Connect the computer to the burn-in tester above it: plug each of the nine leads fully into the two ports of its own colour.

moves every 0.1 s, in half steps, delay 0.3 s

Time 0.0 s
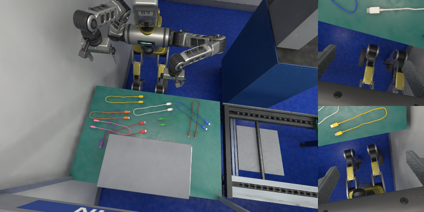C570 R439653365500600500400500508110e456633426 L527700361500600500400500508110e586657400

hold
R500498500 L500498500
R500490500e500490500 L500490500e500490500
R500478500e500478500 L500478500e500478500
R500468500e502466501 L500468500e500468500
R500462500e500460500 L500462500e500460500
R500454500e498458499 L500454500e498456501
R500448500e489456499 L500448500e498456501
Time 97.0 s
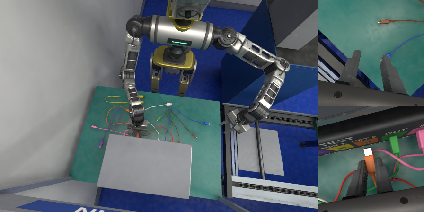C570 R477731286495590457401500512014e458704375 L596697292470594484455500589034e653651360

R499500480502500499500
R497498472
R496498470
R496500470
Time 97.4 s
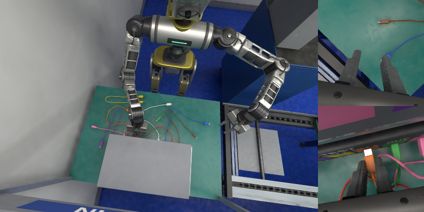C570 R477732283495590458401500512014e459703372 L596697292470594484455500589034e653651360

R497500474
R498500476
R498500486492500500500
R499500496
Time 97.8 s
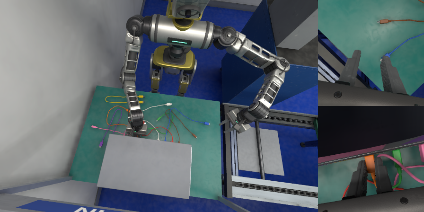C570 R477731281495592460401500512014e460701369 L596697293470594484455500589034e653651360

R501500502
R502498506
hold
hold
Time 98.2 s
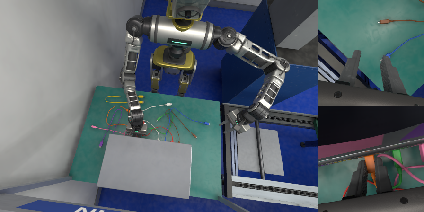C570 R477732281495591458401500512014e459702371 L596697292470594485455500589034e653651360

hold
R502498506500500500511
hold
hold
hold
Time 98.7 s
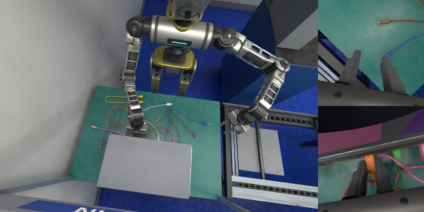C570 R477732281495590457401500512019e459702372 L596697292470594485455500589034e653651360

R498492507
R498476517
R490460534498498501500
R476452550492494500500
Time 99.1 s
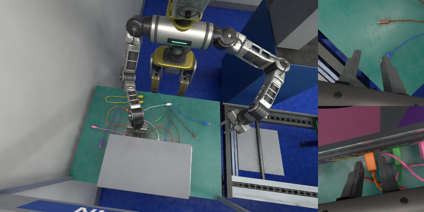C570 R477731282495590457401500512025e459703372 L596697292470594484455500589034e653651360

R455456557488490501500
R435464554488490501500
R420474541487490499500
R409484525485488500500
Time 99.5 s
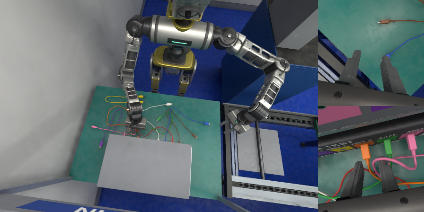C570 R473722291496588453400500509025e452704380 L596697292469594485455500589034e653651360

R405496510485488500500
R405508493485490500500
R412522477485490500500
R420536463485490500500
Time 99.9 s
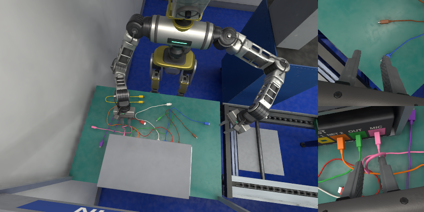C570 R455717299500583444400500500025e439703394 L596697292469594484455500589034e653651360

R435548455485490500497
R450554451485490500497
R470550454490492501500
R489540464494496500500
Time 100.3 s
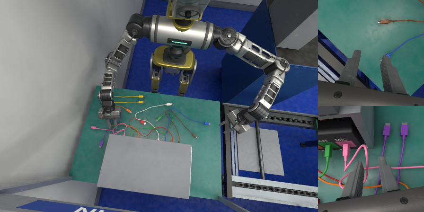C570 R439722294505577437400501493025e434700398 L596697292470594484455500589034e653651360

R498524478
R500510492
hold
hold
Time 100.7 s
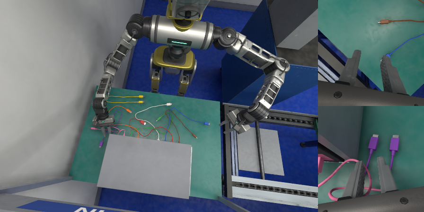C570 R431733284509572431401500488022e435700393 L596697292470594484455500589034e653651360

R502502499
hold
R501494498
R500482494
R501478487
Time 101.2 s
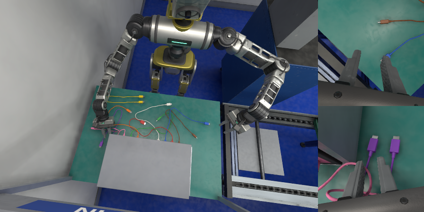C570 R431733284509572431401500488022e436700393 L596697292470594484455500589034e653651360

R502482477
R504490474
R504496476
R502500485
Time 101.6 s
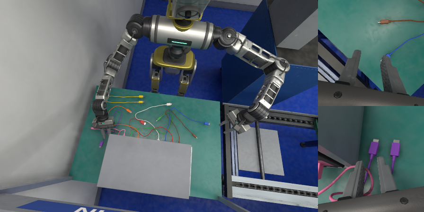C570 R431730282509572431401500488022e435699392 L596697292470594484455500589034e653651360

hold
hold
hold
hold
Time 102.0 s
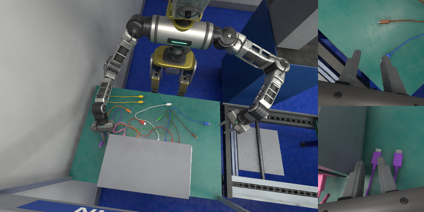C570 R432729278509572431401500488022e436698387 L596697292470594484455500589034e653651360

hold
hold
R500504500
R499518498500504500500
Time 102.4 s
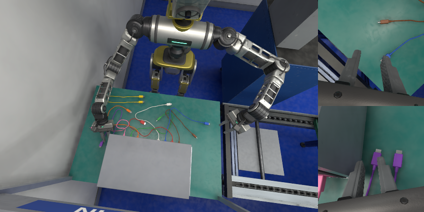C570 R432729278509572431401500488022e436699387 L596697292470594484455500589034e653651360

R499534496500508500500
R499540498500508500500
R500536500
R500528500
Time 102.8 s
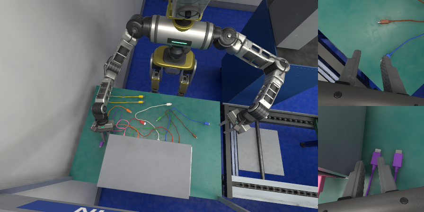C570 R432732277507572431401500490022e438700387 L596697292470594484455500589034e653651360

R500520500
R500512500
hold
R500500500
